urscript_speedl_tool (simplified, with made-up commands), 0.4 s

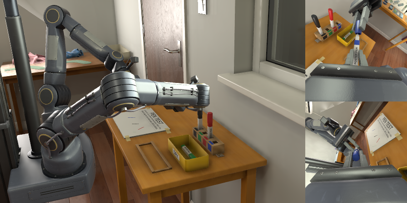R -13 432 1234, -64 26 73, 56 80 21, 20. L -77 457 1288, 48 60 -64, -66 -23 -71, 16. Base. Camera 645, -2 34 94, 100 6 0

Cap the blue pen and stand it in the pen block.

right: speedl(in_tool([-0.005, -0.001, 0.030, 0.00, 0.00, 0.00]), a=5)
right: rq_move(255)
left: speedl(in_tool([0.025, -0.001, 0.015, 0.00, 0.00, 0.00]), a=5)
left: rq_move(255)
set_base([0.000, 0.000, 0.000])
